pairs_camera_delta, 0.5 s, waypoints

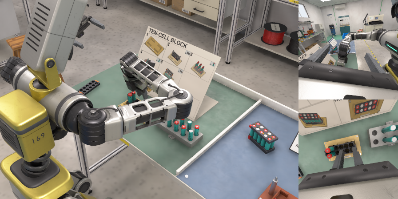R -29 -19 1458, 22 61 76, 71 43 -55, 26. L -228 -251 1328, 75 46 -47, -64 69 -34, 110. Base. Camera 996, 0 -78 -62

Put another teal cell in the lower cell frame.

R: position x=+116 y=+68 z=-81 rotation rx=-0.5 ry=-0.4 rz=+0.3 | L: position x=+0 y=+0 z=+0 | base forward=+0 left=+0 turn_left=+0.0
